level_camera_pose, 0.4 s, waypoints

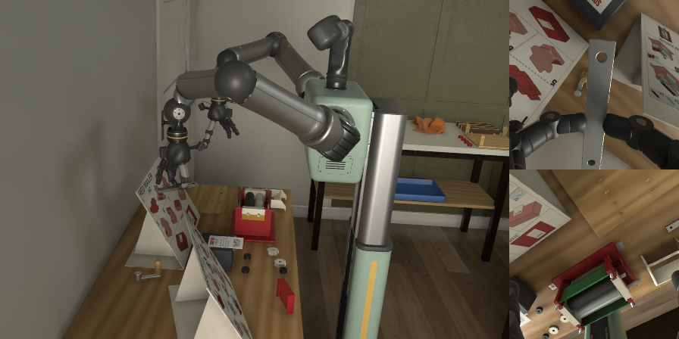R -108 602 1901, 0 100 0, 52 0 85, 126, tips 0 -82 142, 23 104 128, 0 80 144, -23 102 130. L -198 608 1435, 0 100 -2, 59 -1 -81, 13, tips 0 17 129, 23 -78 145, 0 -14 131, -23 -78 145. Base. Camera 909, 2 35 94, 100 -6 0
R473650725500600500552500585126t500500500i500500500m500500500r500500500 L451652609500600498559499419013t500500500i500500500m500500500r500500500 B500500500

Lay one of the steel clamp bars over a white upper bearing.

R473650726m500500501r500502498 L458652645501600498536498407000t500492496m500511494
